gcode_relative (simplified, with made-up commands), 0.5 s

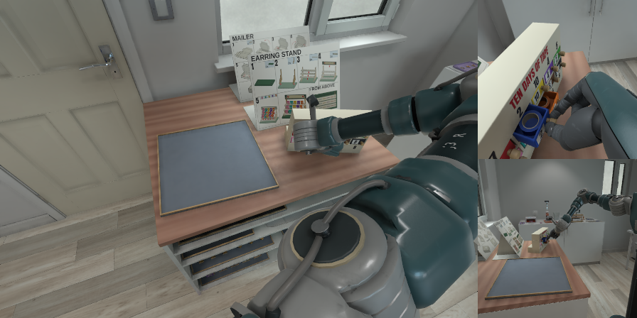R 227 -657 922, 39 -51 -77, -79 -61 0, 0, tips 16 36 124, 16 55 125, 7 45 63, -10 43 56, -22 42 51. Base. Head -50 48. Camera 102 -67 1421, 43 -51 -74, -77 -64 0

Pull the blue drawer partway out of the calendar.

G91 G1 X-5.4 Y7.4 Z-0.9 A0.0 B0.0 C0.0 S0.6
